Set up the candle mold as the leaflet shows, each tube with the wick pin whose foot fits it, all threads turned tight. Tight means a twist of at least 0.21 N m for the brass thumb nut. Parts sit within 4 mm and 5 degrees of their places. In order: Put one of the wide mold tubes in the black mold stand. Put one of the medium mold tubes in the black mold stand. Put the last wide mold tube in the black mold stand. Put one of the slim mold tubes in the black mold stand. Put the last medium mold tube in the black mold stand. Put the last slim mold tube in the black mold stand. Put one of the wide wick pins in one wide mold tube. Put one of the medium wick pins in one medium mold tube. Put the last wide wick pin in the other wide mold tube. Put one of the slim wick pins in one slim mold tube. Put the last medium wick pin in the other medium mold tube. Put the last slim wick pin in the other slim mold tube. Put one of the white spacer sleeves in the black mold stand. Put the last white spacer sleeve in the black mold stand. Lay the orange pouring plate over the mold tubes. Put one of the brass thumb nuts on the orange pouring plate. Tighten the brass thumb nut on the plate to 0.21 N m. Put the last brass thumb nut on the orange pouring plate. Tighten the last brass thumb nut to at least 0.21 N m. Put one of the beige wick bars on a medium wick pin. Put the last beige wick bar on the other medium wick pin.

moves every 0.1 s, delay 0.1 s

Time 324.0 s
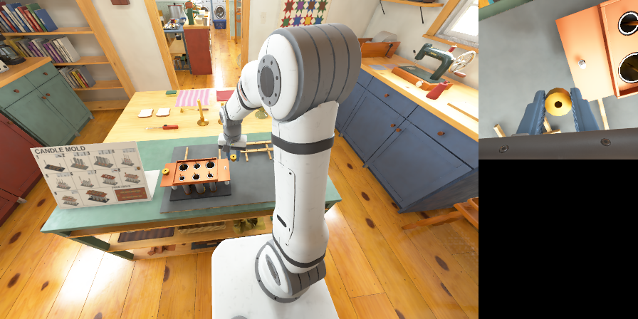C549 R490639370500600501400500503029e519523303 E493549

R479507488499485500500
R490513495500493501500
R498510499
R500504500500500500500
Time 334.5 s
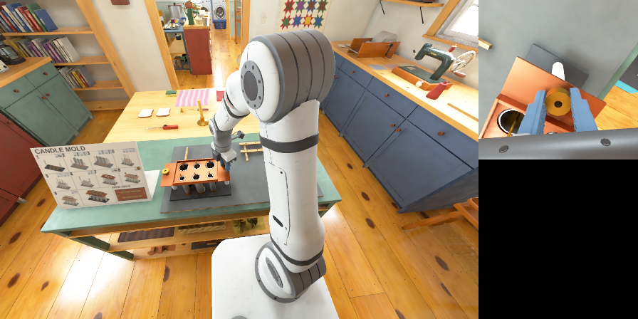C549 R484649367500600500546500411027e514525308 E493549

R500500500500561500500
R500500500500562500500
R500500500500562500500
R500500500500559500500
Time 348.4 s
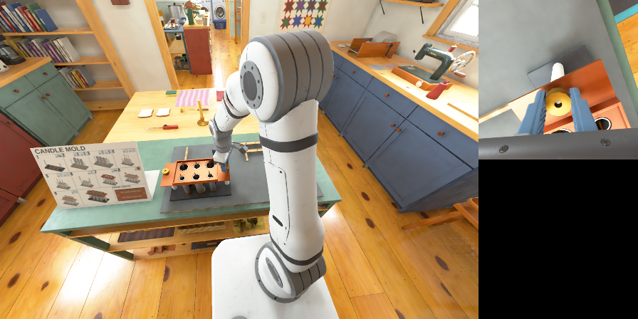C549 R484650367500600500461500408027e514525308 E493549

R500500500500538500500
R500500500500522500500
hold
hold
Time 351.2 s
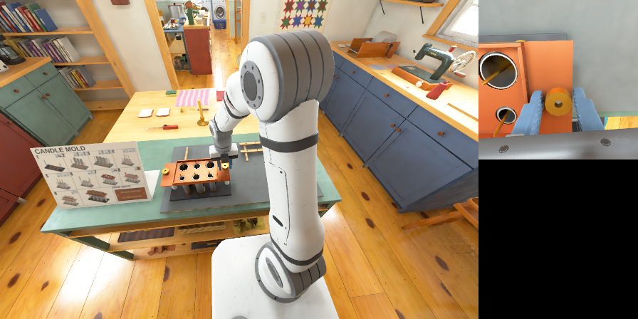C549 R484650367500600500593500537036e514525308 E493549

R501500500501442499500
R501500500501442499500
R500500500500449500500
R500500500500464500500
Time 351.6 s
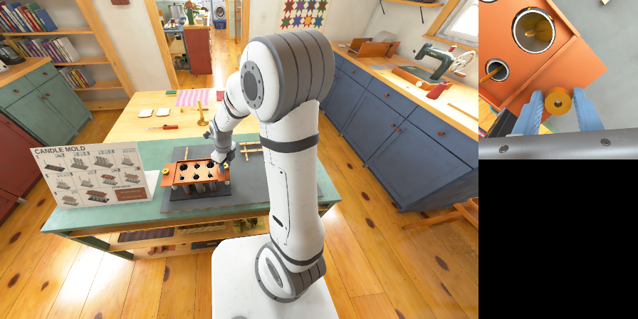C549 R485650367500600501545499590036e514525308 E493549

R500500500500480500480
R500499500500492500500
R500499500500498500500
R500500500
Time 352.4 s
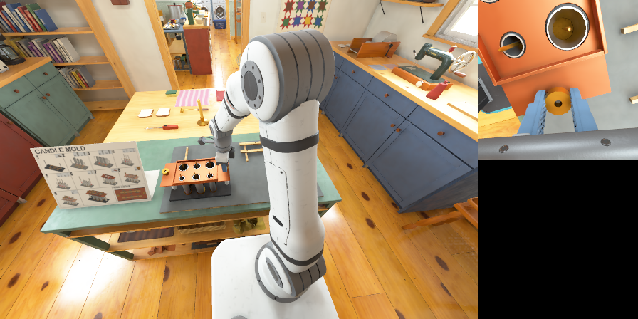C549 R484649367500600500512500599027e514525308 E493549

R500500500500552500500
R500500500500558500500
R500501500500559500500
R500501500500559500500
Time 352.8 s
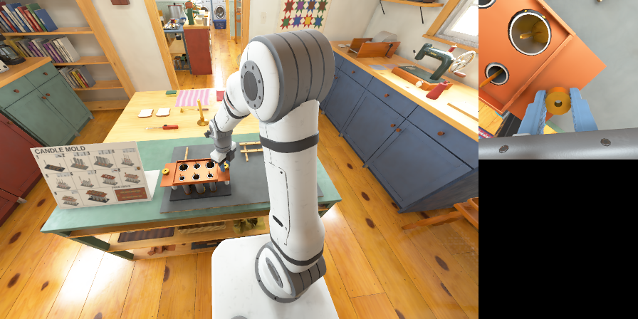C549 R484649367500600500567500574027e514525308 E493549

R500501500500559500500
R500501500500559501500
R500501500500559501500
R500501500500559501500
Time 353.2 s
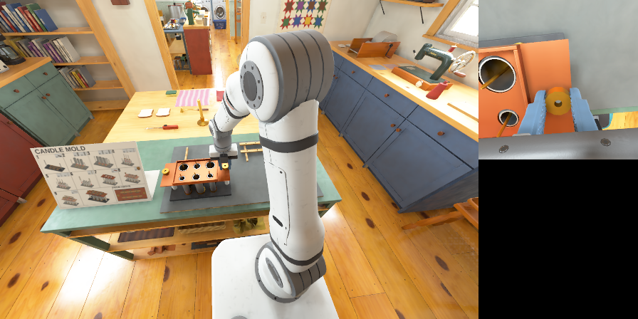C549 R484649367500600500599500488027e514525308 E493549

R500501500500559501500
R500501500500559501500
R500501500500559501500
R500501500500559501500
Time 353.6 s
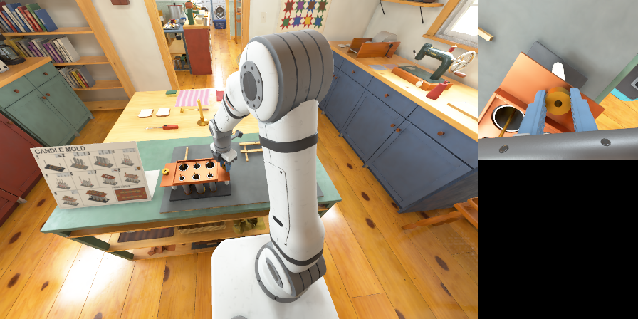C549 R484650367500600500557500418027e514525308 E493549

R500501500500551500500
R501501500500537500500
R501501500500522500500
hold
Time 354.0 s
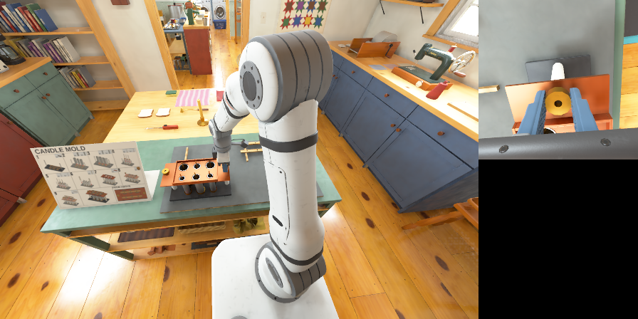C549 R484650367500600500502500400028e514525308 E493549

hold
hold
R500501500500501500510
R500501500500501500508
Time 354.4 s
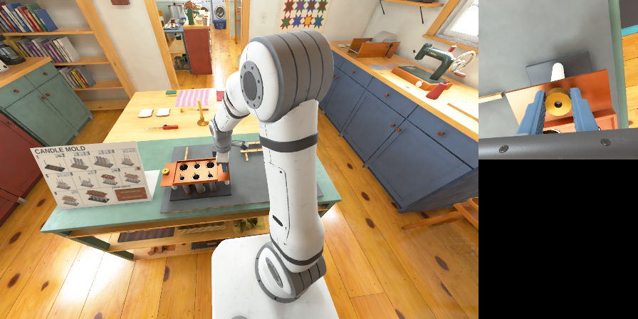C549 R484650367500600500494500400029e514525308 E493549

hold
hold
hold
hold
R500491500
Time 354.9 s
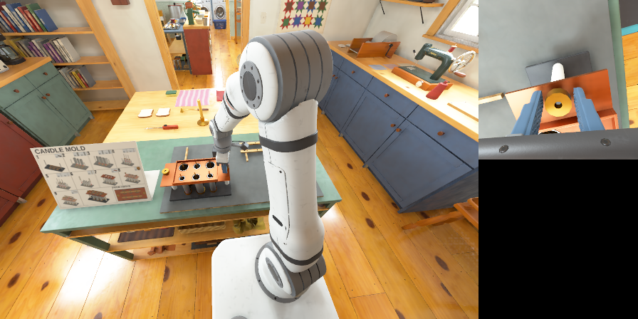C549 R484650367500600500493500400037e514525308 E493549

R500481501
R504472506
R510470513500499500500
R519485525500498500500
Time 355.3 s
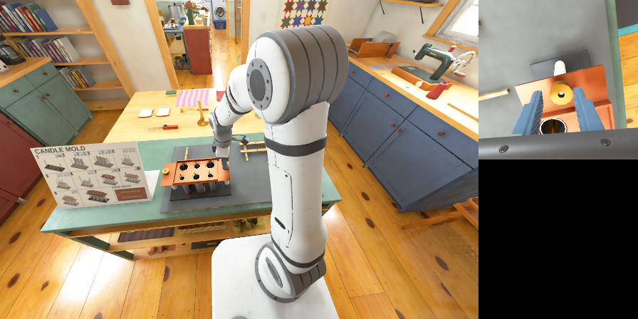C549 R486642369500600500494500400037e516524305 E493549

R527504535500497500500
R531517541500497500500
R531519541500496500500
R531519540500496500500
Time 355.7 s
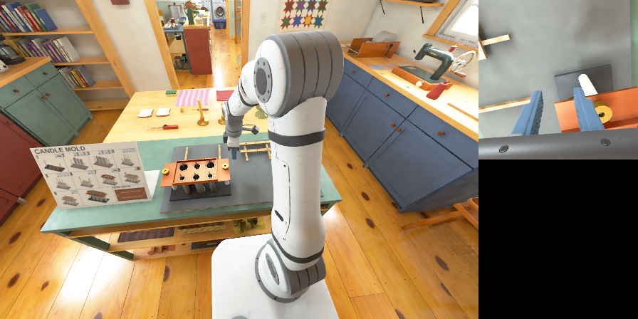C549 R498644385500600500498500400037e519528315 E493549

R530519540501496499500
R531520541501497499500
R530519541501497500500
R531519541500497500500
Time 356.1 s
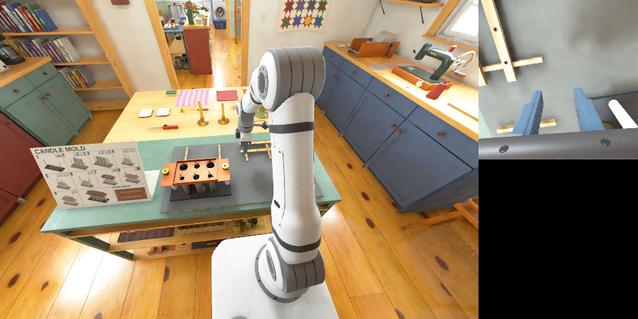C549 R511652402500600500503500400037e523536330 E493549

R530520540500496500500
R530520540501496499500
R529521538501497499500
R524525531501498500500
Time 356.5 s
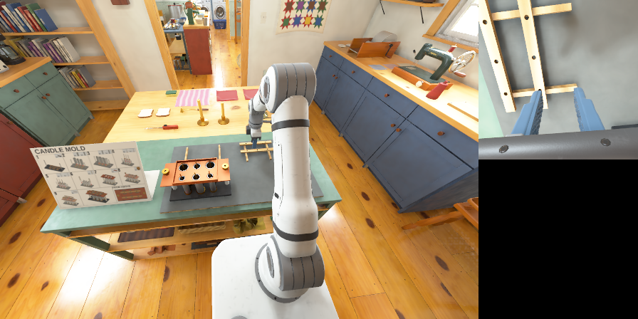C549 R522659416500600500508500400037e526544340 E493549

R516529522501498500500
R508526512
R503519504
R501509500500500500500
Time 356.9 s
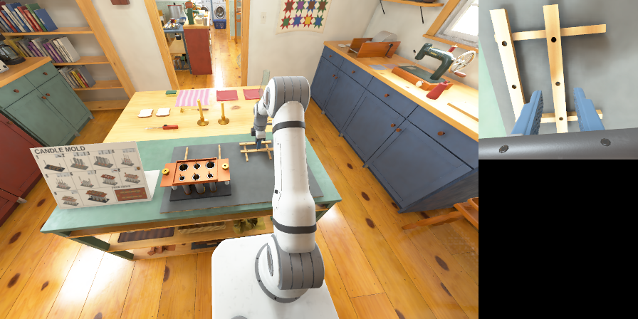C549 R528670424500600500510500401037e530555350 E493549

hold
R500500500
hold
R500501500
R500508500
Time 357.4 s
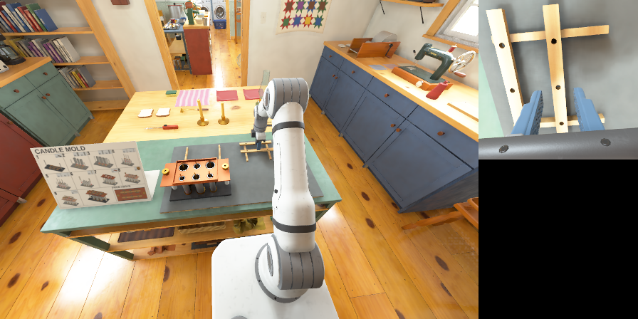C549 R528672424500600500510500401037e530556351 E493549

R500516500
R500519500
R500517500
R500513499
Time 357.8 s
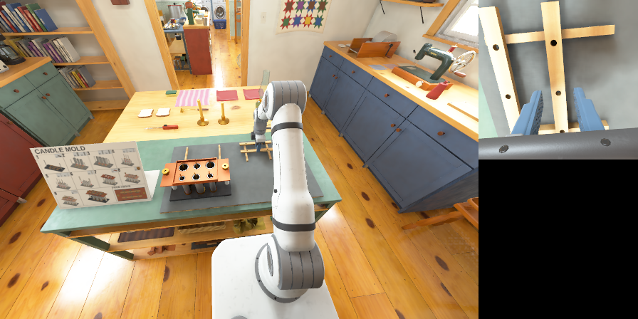C549 R528677424500600500510500401037e530559353 E493549

R500510499
R500505500
hold
hold
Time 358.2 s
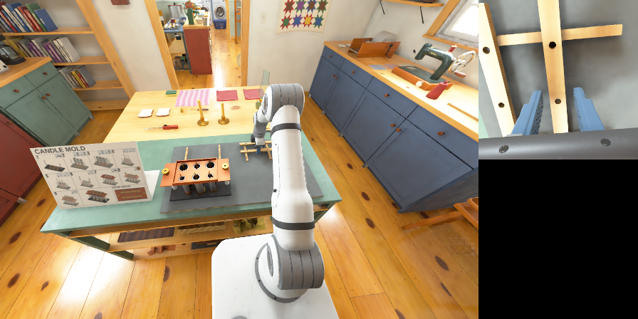C549 R528681424500600500510500401037e530561355 E493549

R500499500500500500472
hold
hold
hold
hold
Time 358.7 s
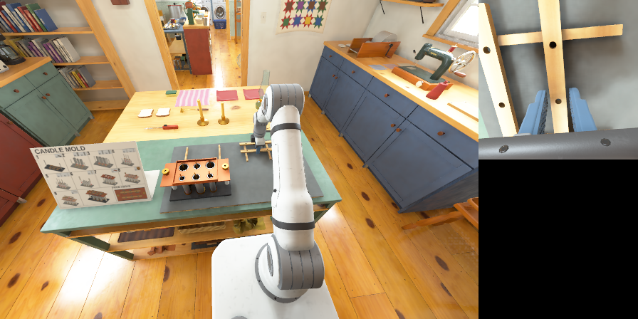C549 R528681424500600500510500401018e530561355 E493549

hold
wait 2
R499492499
R498482498
R492471494
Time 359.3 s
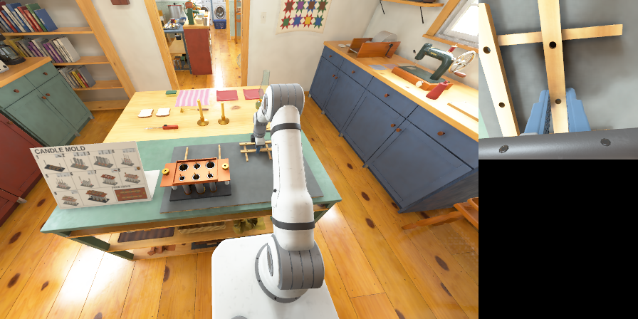C549 R528681424500600500510500401018e530561354 E493549

R483466488
R472468481
R464473475
R460477472
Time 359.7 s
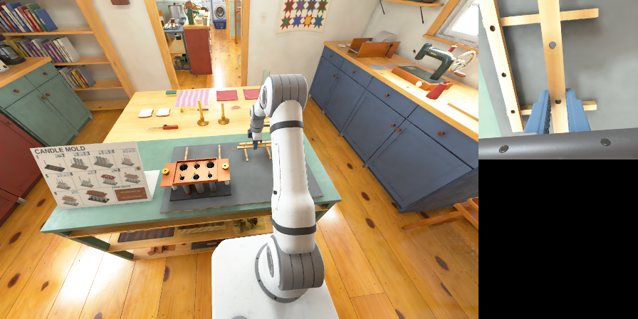C549 R521668420500600500510500401018e526551347 E493549

R459478471
R459478471
R459478472
R459478472
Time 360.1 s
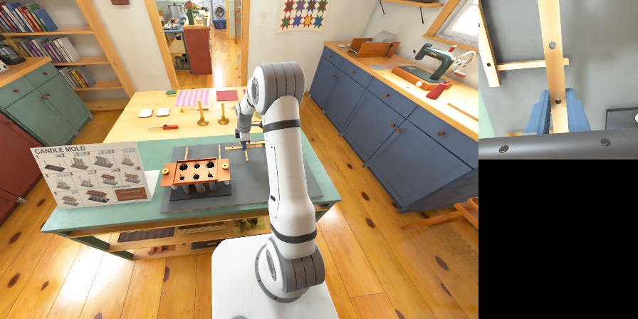C549 R505659408500600500510500401018e519542337 E493549

R459478471
R459478471500501500500
R459478471
R459478472
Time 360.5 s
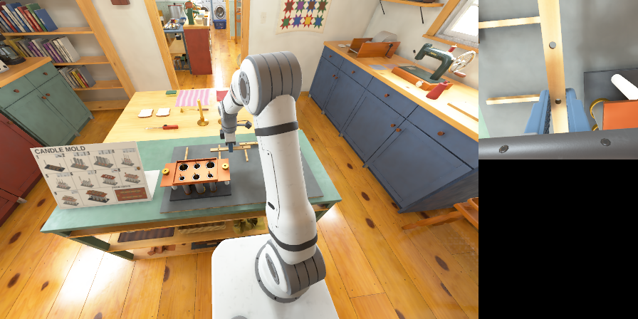C549 R485649395501600501509500400018e511534324 E493549

R459478472
R459478472
R459478471
R459479471
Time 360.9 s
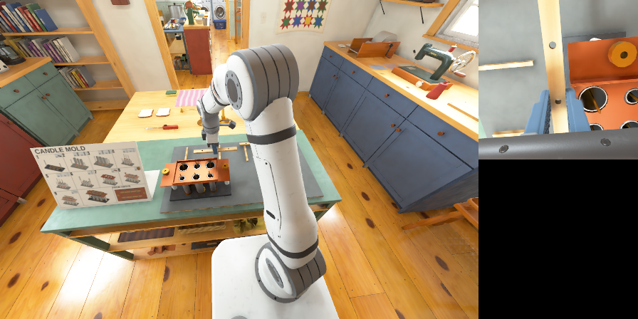C549 R468639383501600501509500400018e506530314 E493549

R461482472
R467497477
R475512483
R486519491
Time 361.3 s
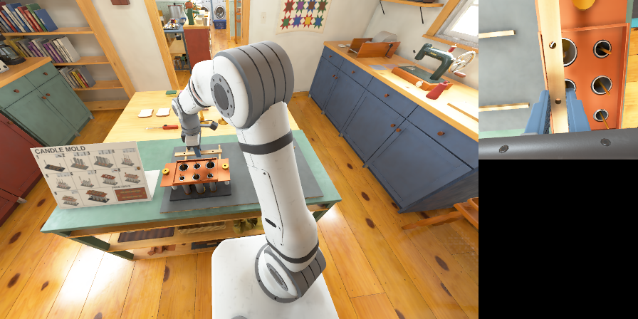C549 R453635373501600501509500400018e501530310 E493549

R495517497
R500509499
R501503500
hold
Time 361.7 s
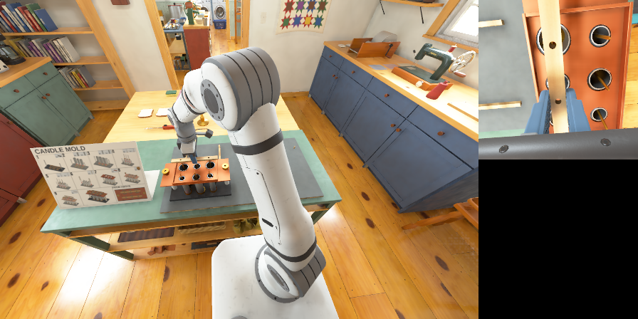C549 R451641371501600500509500400018e499531311 E493549

hold
R500504500
R500507500500499500500
R500508500
R501507500
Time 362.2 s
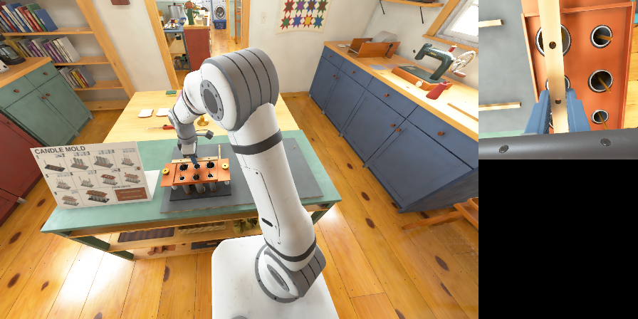C549 R451642371500600500510500400018e499531312 E493549

R501507500
R500507500
R500507500
R500507500
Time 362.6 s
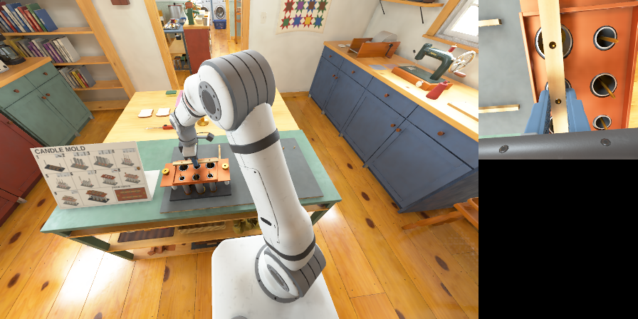C549 R451646371500600500510500401018e498532313 E493549

R500507500
R500506500
hold
R500501499
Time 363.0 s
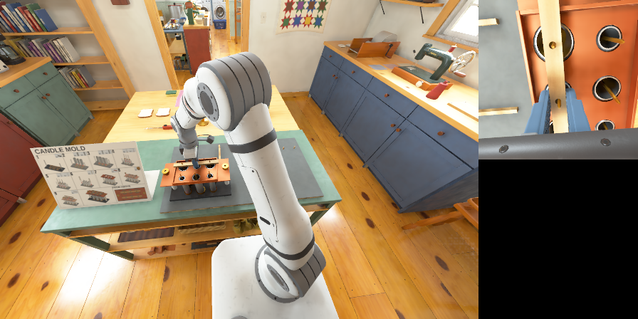C549 R451648371500600500510500401018e497533314 E493549

hold
hold
R500501500500500500510
hold
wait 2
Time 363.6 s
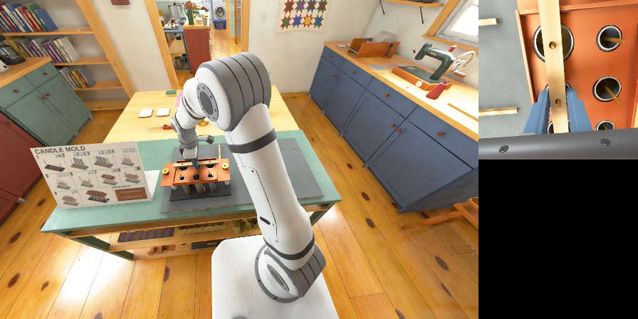C549 R451649371500600500510500401025e497533314 E493549

hold
hold
R500490499
R501480500
R506469505
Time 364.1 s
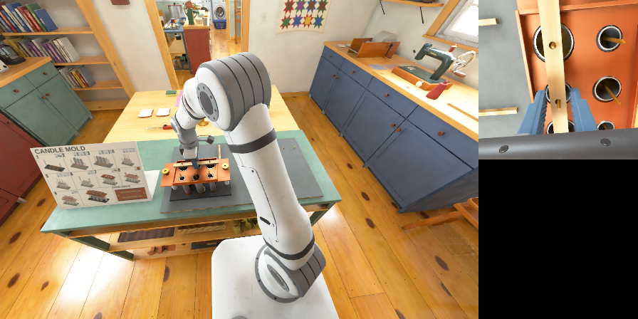C549 R451646371501600500510500401028e499532312 E493549

R513467512
R525481523
R535500532500500500508
R540513538
